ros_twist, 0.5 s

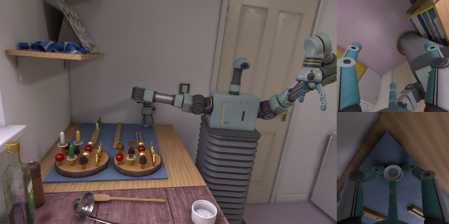R -234 -560 28, 1 0 -100, 91 42 0, 42, tips 0 -30 147, 27 15 147, -23 13 148. L 421 165 417, 0 0 -100, 0 -100 0, 142, tips 0 82 147, 71 -41 147, -71 -41 147. Base. Camera 1285 -412 568, -96 1 -27, -1 100 8

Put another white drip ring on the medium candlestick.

right_twist: {linear: {x: 0.002, y: -0.001, z: 0.050}, angular: {x: 0.00, y: 0.00, z: 0.00}}
right_gripper: {position: 0.025}
right_thumb: {thumb_x: 0.000, thumb_y: 0.006, thumb_z: -0.002}
right_index: {index_x: -0.008, index_y: -0.004, index_z: -0.004}
right_middle: {middle_x: 0.007, middle_y: -0.004, middle_z: -0.002}
left_twist: {linear: {x: 0.000, y: 0.000, z: 0.000}, angular: {x: 0.00, y: 0.00, z: 0.00}}
left_gripper: {position: 0.142}
left_thumb: {thumb_x: 0.000, thumb_y: 0.000, thumb_z: 0.000}
left_index: {index_x: 0.000, index_y: 0.000, index_z: 0.000}
left_middle: {middle_x: 0.000, middle_y: 0.000, middle_z: 0.000}
cmd_vel: {linear: {x: 0.000, y: 0.000}, angular: {z: 0.000}}
